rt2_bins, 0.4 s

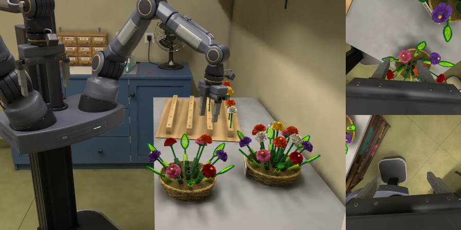R 389 -217 1204, 0 0 -100, 0 -100 0, 110. L 542 306 1027, -2 -11 -99, 98 -17 0, 62. Base. Camera 1312 -613 1512, -67 64 -38, 69 73 2

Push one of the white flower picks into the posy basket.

0 128 128 128 128 128 128 0 79 188 136 132 128 132 112 128 128 128
